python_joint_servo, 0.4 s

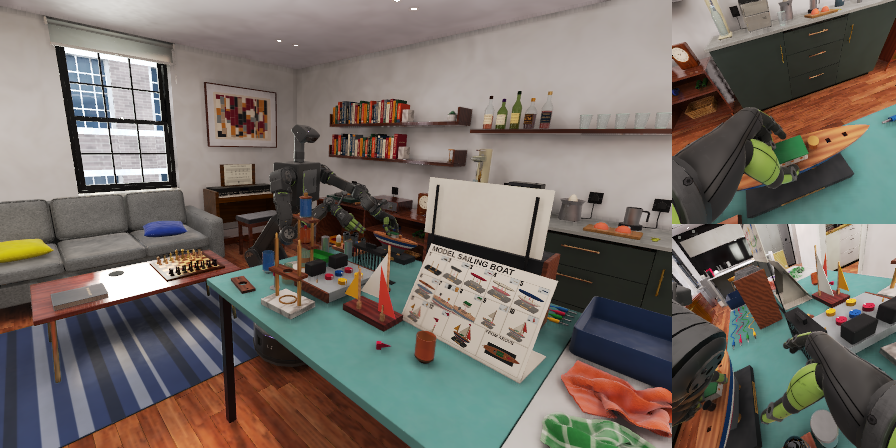R joints 20 21 -45 129 -24 -94 121, 507 -106 964, 70 41 -59, 50 -87 -1, 96, tips 15 -12 123, 24 106 124, 6 106 125, -10 40 66, -22 39 59. L joints 72 3 -82 68 23 -97 136, 653 21 925, 43 -14 -89, -40 -92 -5, 30, tips 15 -16 124, 15 -77 125, 7 -44 74, -10 -40 66, -22 -39 59. Torso joints 444. Base. Camera 1094 -1716 1404, -40 88 -24, 91 42 3
right.servo_j([0.354, 0.359, -0.787, 2.246, -0.426, -1.638, 2.108])
right.gripper.move(0.096)
right.move_thumb(0.015, -0.012, 0.123)
right.move_index(0.024, 0.106, 0.124)
right.move_middle(0.006, 0.106, 0.125)
right.move_ring(-0.010, 0.040, 0.066)
right.move_little(-0.022, 0.039, 0.059)
left.servo_j([1.253, 0.046, -1.427, 1.186, 0.403, -1.701, 2.379])
left.gripper.move(0.030)
left.move_thumb(0.015, -0.016, 0.124)
left.move_index(0.015, -0.077, 0.125)
left.move_middle(0.007, -0.044, 0.074)
left.move_ring(-0.010, -0.040, 0.066)
left.move_little(-0.022, -0.039, 0.059)
torso.move(0.444)
base.move(0.000, 0.000, 0.000)

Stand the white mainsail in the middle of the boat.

right.move_thumb(0.015, -0.011, 0.123)
right.move_index(0.023, 0.105, 0.124)
right.move_ring(-0.010, 0.040, 0.065)
right.move_little(-0.021, 0.039, 0.058)
left.servo_j([1.314, 0.092, -1.365, 1.310, 0.437, -1.802, 2.332])
left.move_little(-0.021, -0.039, 0.059)
